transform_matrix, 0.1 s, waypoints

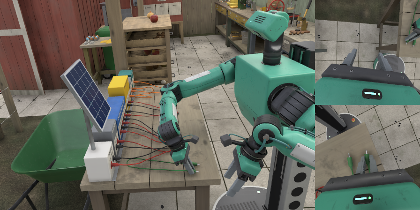R 452 167 864, -39 15 -91, 37 93 0, 13. L 397 449 1033, 41 -11 -91, -25 -97 0, 66. Base. Camera 647 1037 1610, -8 -90 -44, -99 12 -8
right matrix: -0.844 0.366 -0.393 0.452 0.333 0.931 0.153 0.167 0.422 -0.002 -0.907 0.864; gripper: 0.013
left matrix: 0.877 -0.249 0.410 0.397 -0.226 -0.968 -0.106 0.449 0.423 0.000 -0.906 1.033; gripper: 0.066
base: 0.000 0.000 0.000

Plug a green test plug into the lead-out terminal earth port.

right matrix: -0.842 0.374 -0.389 0.453 0.342 0.928 0.151 0.167 0.418 -0.006 -0.909 0.905; gripper: 0.000
left matrix: 0.880 -0.240 0.410 0.397 -0.215 -0.971 -0.105 0.449 0.423 0.004 -0.906 1.034
base: 0.000 0.000 0.001
